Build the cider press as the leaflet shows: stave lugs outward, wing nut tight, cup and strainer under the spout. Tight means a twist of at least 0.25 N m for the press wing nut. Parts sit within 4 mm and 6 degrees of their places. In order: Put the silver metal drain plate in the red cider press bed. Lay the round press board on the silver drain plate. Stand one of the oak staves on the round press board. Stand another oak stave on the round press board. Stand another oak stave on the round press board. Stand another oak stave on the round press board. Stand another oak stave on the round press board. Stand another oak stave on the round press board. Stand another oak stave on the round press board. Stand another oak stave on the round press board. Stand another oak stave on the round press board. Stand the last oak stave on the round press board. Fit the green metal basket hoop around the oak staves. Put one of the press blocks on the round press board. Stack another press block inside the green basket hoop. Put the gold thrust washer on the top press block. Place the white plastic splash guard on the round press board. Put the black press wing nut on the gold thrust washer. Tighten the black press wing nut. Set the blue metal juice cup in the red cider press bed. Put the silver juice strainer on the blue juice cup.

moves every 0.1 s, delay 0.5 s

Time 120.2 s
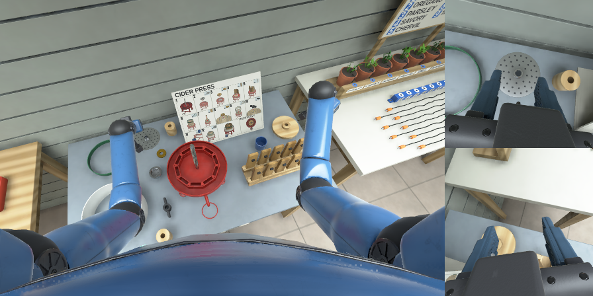C561 R604672389548577543567500426065e561640286 L401700382479578559595500533050e436645271

hold
hold
hold
R500502500 L500502500
R500507499e500508500 L500507499e500508500
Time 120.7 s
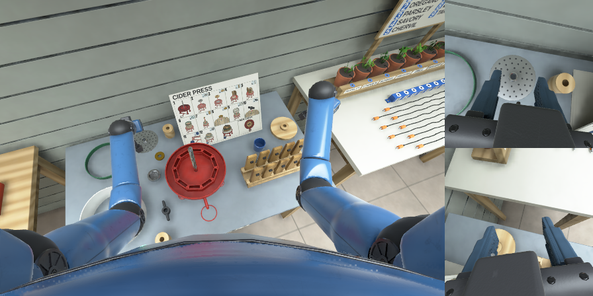C561 R604671389548577543567500426065e561640287 L401700383479578560595500533050e436646272

R500515499e500517500 L500515499e500517500
R500522500e500521500 L500522500e500521500
R500526501e500521500 L500526501e500520501
R500523501e500521500 L500523501e500520501
R500521500e500521500 L500520500e500521500
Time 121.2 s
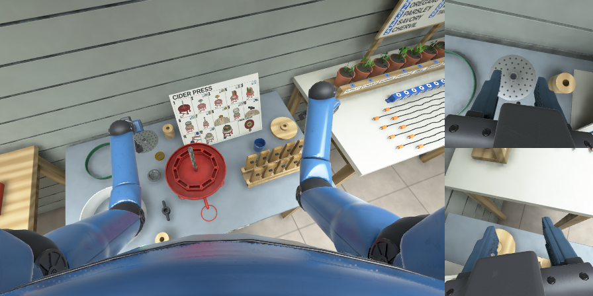C561 R604672389548577543567500426065e561641287 L401701383479578560595500533050e436646271

R500520499e500521500 L500520499e500521500
R500520499e500521500 L500521499e500521500
R500519499e500521500 L500519500e500521500
R500520500e500521500 L500520500e500521500
R500519500e500520500 L500519500e500521500
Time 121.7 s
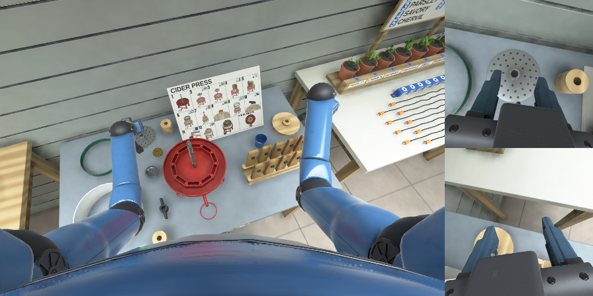C561 R604673389548577543567500426065e561639286 L401702383479578560595500533050e436644271

R500513500e500519501 L500513500e500520499
hold
hold
L500500499
hold
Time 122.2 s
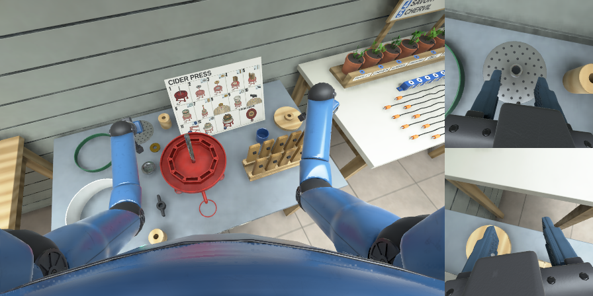C561 R604673389548577543567500426065e561641286 L401702383479578560595500533050e436645272

hold
L498508504
L496516509
L493522515
L493526517
